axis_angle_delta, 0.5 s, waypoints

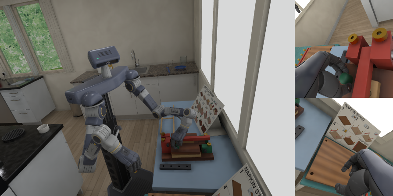R 414 -359 242, 0 0 -100, 99 17 0, 18, tips 15 24 125, 16 69 125, 7 44 74, -10 40 66, -22 39 59. L 500 12 95, 1 -2 -100, 44 90 -1, 21, tips 16 -29 124, 24 -65 125, 6 -64 125, -10 -43 56, -22 -42 51. Base. Camera 820 -789 887, -48 76 -43, 87 47 -13

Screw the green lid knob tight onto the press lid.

right position: 0.0 0.0 0.0; gripper: 1.8; thumb: 0.0 -0.1 0.0; index: 0.0 0.0 0.0; middle: 0.0 0.0 0.0; ring: 0.0 0.0 0.0; little: 0.0 0.0 0.0
left position: 0.1 0.0 0.0; rotation: 0.00 -0.01 -1.00 16.6; gripper: 0.6; thumb: -0.1 -1.0 -0.2; index: -0.1 0.5 -0.1; middle: 0.0 0.4 -0.2; ring: 0.0 0.1 0.0; little: 0.1 0.0 0.0
base: 0.0 0.0 0.0
